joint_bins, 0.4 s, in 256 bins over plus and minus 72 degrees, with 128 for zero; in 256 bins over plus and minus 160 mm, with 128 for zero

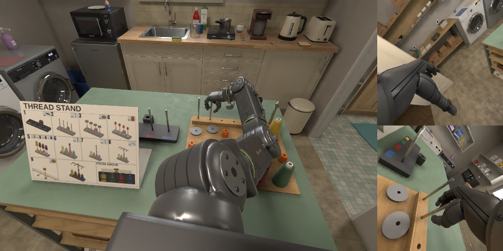R joints -42 42 87 59 82 -68 -65, 75 -784 97, 11 -16 -98, 91 -38 17, 22, tips 13 22 104, 19 57 105, 5 57 105, -9 34 55, -18 33 50. L joints -20 137 54 114 108 -70 61, 446 158 469, 0 0 -100, -100 0 0, 81, tips 13 10 103, 18 -89 104, 3 -90 105, -11 -90 102, -24 -88 86. Torso joints 819. Base. Head -80 42. Camera 65 -84 616, 13 -73 -67, -98 -17 0

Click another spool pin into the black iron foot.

128 128 128 127 128 128 127 65 128 130 128 128 126 128 128 126 128 128 128 128 128 128 128 128 128 128 128 128 128 128 255 128 128 128 128 128 128 128 128 128 128 128 128 128 128 128 128 128 128 128 128 128
